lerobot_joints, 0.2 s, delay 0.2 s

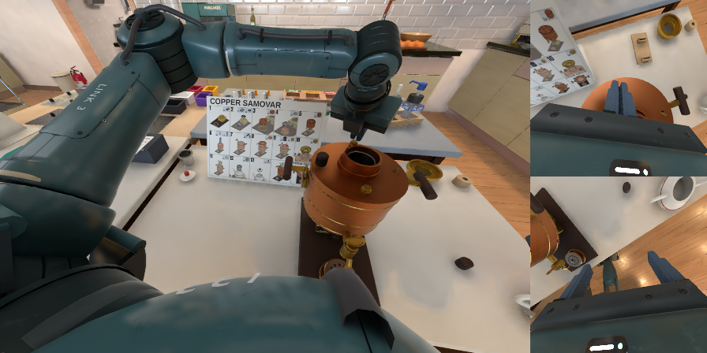R joints 117 76 -90 123 -70 108 57, 330 -320 282, 0 1 -100, -13 -99 -1, 98. L joints 109 14 -95 91 80 -72 62, 538 -38 276, 52 -18 -84, -33 -94 0, 4. Torso joints 314. Base. Head 22 45. Camera 105 30 505, 66 26 -70, 37 -93 0
{"right_j1.pos": 116.6, "right_j2.pos": 76.2, "right_j3.pos": -89.8, "right_j4.pos": 122.8, "right_j5.pos": -69.6, "right_j6.pos": 107.9, "right_j7.pos": 57.2, "right_grip.pos": 89, "left_j1.pos": 109.2, "left_j2.pos": 14.3, "left_j3.pos": -95.3, "left_j4.pos": 91.2, "left_j5.pos": 79.8, "left_j6.pos": -71.8, "left_j7.pos": 61.7, "left_grip.pos": 3, "t1.pos": 313.8, "forward.pos": 0.0, "left.pos": 0.0, "turn_left.pos": 0.0, "pan.pos": 21.8, "tilt.pos": 44.7}

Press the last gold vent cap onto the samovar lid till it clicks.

{"right_j1.pos": 116.6, "right_j2.pos": 76.2, "right_j3.pos": -89.8, "right_j4.pos": 122.8, "right_j5.pos": -69.6, "right_j6.pos": 107.9, "right_j7.pos": 57.2, "right_grip.pos": 89, "left_j1.pos": 108.6, "left_j2.pos": 14.3, "left_j3.pos": -95.7, "left_j4.pos": 91.5, "left_j5.pos": 79.1, "left_j6.pos": -71.4, "left_j7.pos": 62.1, "left_grip.pos": 6, "t1.pos": 313.9, "forward.pos": 0.0, "left.pos": -0.2, "turn_left.pos": 0.0, "pan.pos": 21.8, "tilt.pos": 44.7}
